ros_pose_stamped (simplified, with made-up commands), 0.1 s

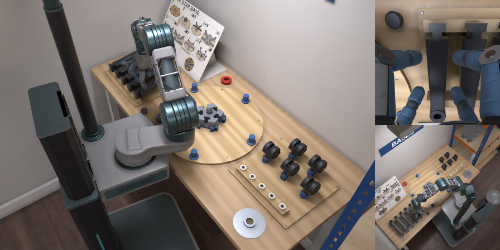R 250 420 90, 0 0 -100, 56 83 0, 68, tips 0 -44 158, 44 0 157, 0 44 157, -44 0 158. Base. Camera -83 -820 1130, 27 63 -73, 91 -41 -1
pose: {position: {x: 0.2500, y: 0.4198, z: 0.0899}, orientation: {x: -0.296, y: -0.955, z: 0.000, w: 0.001}}
gripper: {position: 0.0681}
thumb: {thumb_x: 0.0000, thumb_y: -0.0435, thumb_z: 0.1576}
index: {index_x: 0.0436, index_y: 0.0000, index_z: 0.1573}
middle: {middle_x: 0.0000, middle_y: 0.0436, middle_z: 0.1573}
ring: {ring_x: -0.0435, ring_y: 0.0000, ring_z: 0.1576}
base: {forward: 0.0000, left: 0.0000, turn_left: 0.000}

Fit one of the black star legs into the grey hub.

pose: {position: {x: 0.2505, y: 0.4187, z: 0.0897}, orientation: {x: -0.294, y: -0.956, z: -0.003, w: 0.000}}
gripper: {position: 0.0684}
thumb: {thumb_x: 0.0000, thumb_y: -0.0437, thumb_z: 0.1571}
index: {index_x: 0.0445, index_y: 0.0000, index_z: 0.1569}
middle: {middle_x: 0.0000, middle_y: 0.0440, middle_z: 0.1575}
ring: {ring_x: -0.0442, ring_y: 0.0000, ring_z: 0.1576}
